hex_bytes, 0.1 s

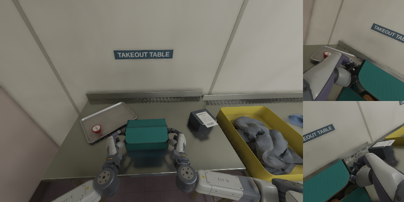R 80 515 361, -57 37 73, 71 -23 67, 7, tips 17 39 124, 25 64 127, 6 57 124, -10 43 56, -22 42 51. L -132 513 351, 50 36 79, 77 23 -59, 8, tips 16 -34 124, 25 -61 127, 6 -53 125, -10 -43 56, -22 -42 51. Camera 615, 0 63 77, 100 0 0

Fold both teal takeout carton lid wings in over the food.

80B8047F8800800800E4C7F372683380D8C081A80D8C08268067EC8358008008008077F37FD800800800FFF7F487382680D79A8267F37CD81A800800800800800800
